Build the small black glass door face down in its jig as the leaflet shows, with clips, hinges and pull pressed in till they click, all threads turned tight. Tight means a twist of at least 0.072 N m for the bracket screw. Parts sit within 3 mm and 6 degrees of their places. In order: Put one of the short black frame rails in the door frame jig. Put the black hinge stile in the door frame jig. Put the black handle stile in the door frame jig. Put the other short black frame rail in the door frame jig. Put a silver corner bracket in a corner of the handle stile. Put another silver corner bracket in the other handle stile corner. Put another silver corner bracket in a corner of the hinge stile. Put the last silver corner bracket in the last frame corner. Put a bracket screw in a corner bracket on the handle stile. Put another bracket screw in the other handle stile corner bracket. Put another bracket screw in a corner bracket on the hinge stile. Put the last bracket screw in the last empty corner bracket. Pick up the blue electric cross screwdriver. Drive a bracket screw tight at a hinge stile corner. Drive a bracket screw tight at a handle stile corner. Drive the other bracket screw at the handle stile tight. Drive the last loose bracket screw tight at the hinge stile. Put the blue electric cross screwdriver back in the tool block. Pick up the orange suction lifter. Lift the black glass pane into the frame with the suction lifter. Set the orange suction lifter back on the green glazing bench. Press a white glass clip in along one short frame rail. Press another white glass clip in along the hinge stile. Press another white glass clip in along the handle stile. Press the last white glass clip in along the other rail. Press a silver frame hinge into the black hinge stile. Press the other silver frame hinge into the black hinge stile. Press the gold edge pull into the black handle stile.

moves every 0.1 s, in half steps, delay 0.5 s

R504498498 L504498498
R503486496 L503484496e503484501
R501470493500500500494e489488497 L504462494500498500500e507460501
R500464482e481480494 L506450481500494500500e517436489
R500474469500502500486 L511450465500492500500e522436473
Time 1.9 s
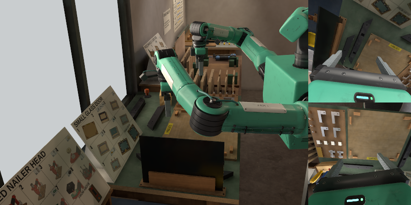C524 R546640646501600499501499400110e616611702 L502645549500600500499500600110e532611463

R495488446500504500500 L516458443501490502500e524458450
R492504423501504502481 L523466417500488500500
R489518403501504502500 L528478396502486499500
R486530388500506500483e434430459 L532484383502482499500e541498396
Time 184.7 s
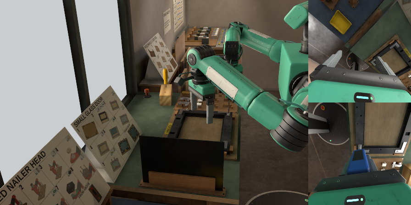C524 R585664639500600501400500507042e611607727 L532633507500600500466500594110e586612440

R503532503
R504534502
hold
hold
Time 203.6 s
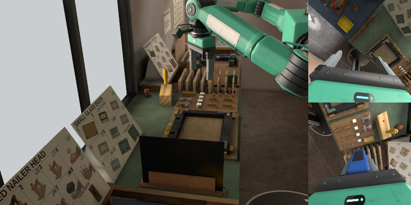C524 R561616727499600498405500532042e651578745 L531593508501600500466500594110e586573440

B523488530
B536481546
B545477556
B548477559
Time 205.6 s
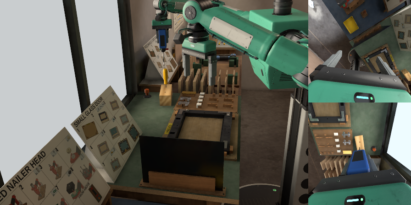C524 R502616714500600498400500507042e585578754 L528593494501600500443500582110e599573443

R503586505
R503598505
R502602504
R503592501e497516499
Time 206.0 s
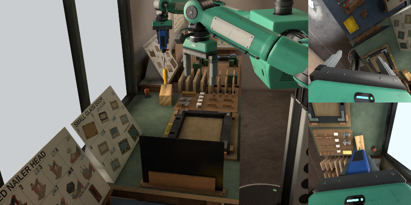C524 R502619714500600498400500507042e585578754 L528593494501600500443500582110e598573443

R503578501
R502556499
R504538498500502500500
R502516499
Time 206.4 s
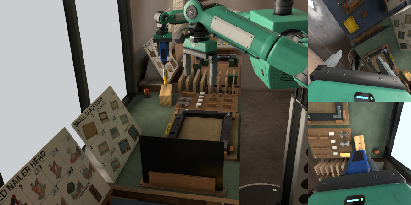C524 R502638715500600498400500507042e586583755 L528593494501600500443500582110e598573443

hold
hold
hold
hold
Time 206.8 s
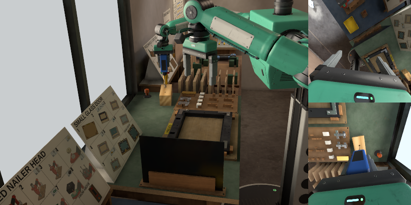C524 R502654715500600498400500507042e586587755 L528593494501600500443500582110e598573443

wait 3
R504498498
R504502496
R504506496
R503508496
R503508496
R502508499
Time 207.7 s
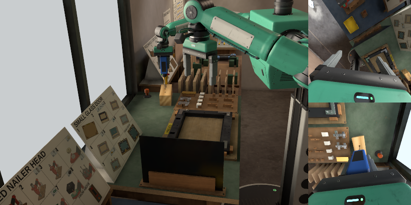C524 R502656715500600498400500508042e586587755 L528593494501600500443500582110e598573443

R502508499
R502508499
R502508499
R502506499
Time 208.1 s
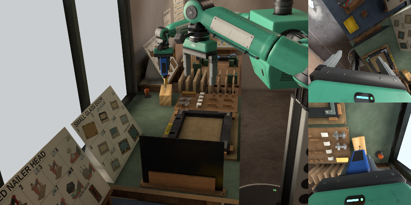C524 R502658714500600498400500508042e585588755 L528593494501600500443500582110e598573443

hold
R504498498
hold
R503496501
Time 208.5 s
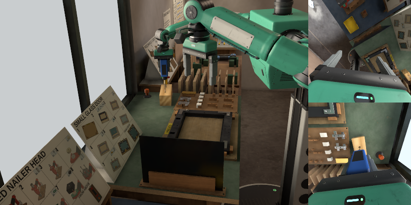C524 R502661715500600498400500508042e585589755 L528593494501600500443500582110e598573443

R503498501
R502514499
R502532499
R502540499
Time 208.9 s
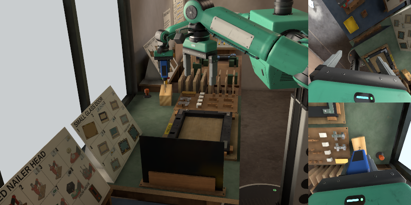C524 R502661714500600498400500508042e585589755 L528593494501600500443500582110e598573443

R502540499
R502536499
R502530499
R502516499
